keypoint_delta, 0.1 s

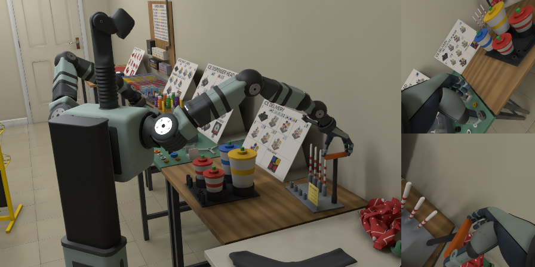R 471 600 1539, -1 100 0, 97 1 26, 81, tips 13 -14 102, 17 83 105, 3 83 105, -10 74 102. L -239 585 1920, 0 100 3, -97 1 -25, 54, tips 13 -6 104, 18 -72 106, 3 -73 105, -10 -73 102. Base. Camera 813, -2 31 95, 100 5 0

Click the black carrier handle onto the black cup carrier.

R500470500512500504491498498t501537503i500476500m500485499r500500500 L500500500t500500500i500500500m500500500r500501500 B500500500
